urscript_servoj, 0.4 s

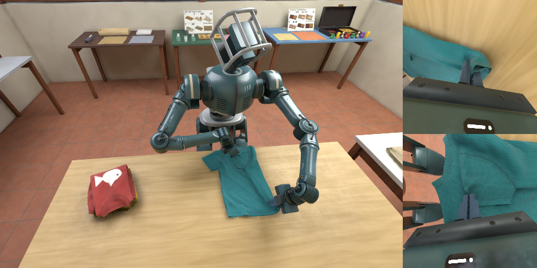R joints 66 33 -91 129 -109 69 -14, 259 -1 23, -12 38 -91, 94 33 1, 2. L joints 80 14 -90 42 -74 90 120, 560 107 26, -29 -24 -93, 95 1 -30, 3. Torso joints 344. Base. Camera 908 -269 842, -71 9 -70, 12 99 1
servoj([1.1596, 0.5747, -1.5810, 2.2579, -1.8975, 1.2021, -0.2522]) # right
rq_move(250) # right
servoj([1.3991, 0.2376, -1.5790, 0.7328, -1.2868, 1.5648, 2.0888]) # left
rq_move(249) # left
set_torso([0.344])
set_base([0.000, 0.000, 0.0000])

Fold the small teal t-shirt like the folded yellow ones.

servoj([1.1917, 0.5396, -1.5498, 2.2638, -1.8570, 1.2340, -0.2177]) # right
rq_move(251) # right
servoj([1.4007, 0.2398, -1.5778, 0.7340, -1.2870, 1.5641, 2.0901]) # left
rq_move(255) # left
